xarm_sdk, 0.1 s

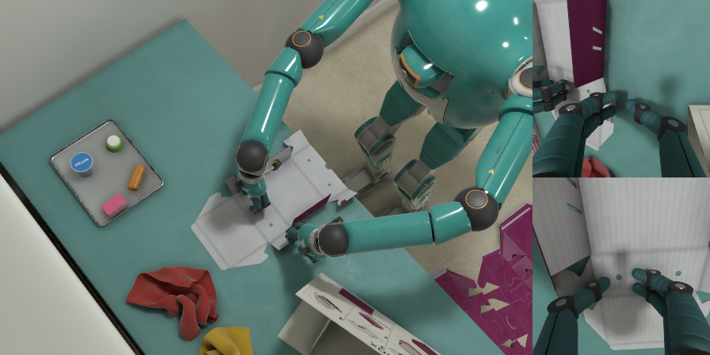R 640 -43 18, 0 1 -100, 3 100 1, 30, tips 0 -24 145, 12 23 147, -12 23 147. L 625 134 45, 2 -37 -93, -4 93 -37, 11, tips 0 15 146, 12 -13 146, -12 -14 147. Base. Camera 1073 480 1624, -28 -31 -91, -79 61 4
right.set_servo_cartesian([640.0, -42.6, 17.9, 179.3, 0.1, 178.4])
right.set_gripper_position(201)
right.move_thumb(0.0, -24.0, 145.5)
right.move_index(11.5, 22.7, 146.5)
right.move_middle(-11.5, 23.1, 146.6)
left.set_servo_cartesian([624.8, 134.3, 44.6, -158.3, 0.3, -177.4])
left.set_gripper_position(74)
left.move_thumb(0.0, 14.6, 145.5)
left.move_index(11.5, -13.3, 146.5)
left.move_middle(-11.5, -13.7, 146.5)
base.move(0.0, 0.0, 0.0)

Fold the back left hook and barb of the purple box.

right.set_servo_cartesian([639.9, -43.1, 10.2, 178.8, -0.2, 178.4])
right.set_gripper_position(224)
right.move_thumb(0.0, -27.2, 146.8)
right.move_index(11.5, 22.5, 146.6)
left.set_servo_cartesian([626.0, 134.0, 43.7, -158.3, 0.2, -177.5])
left.set_gripper_position(77)
left.move_thumb(0.0, 14.9, 145.6)
left.move_index(11.5, -13.3, 146.2)
left.move_middle(-11.5, -14.0, 146.6)
base.move(0.1, 0.0, 0.0)
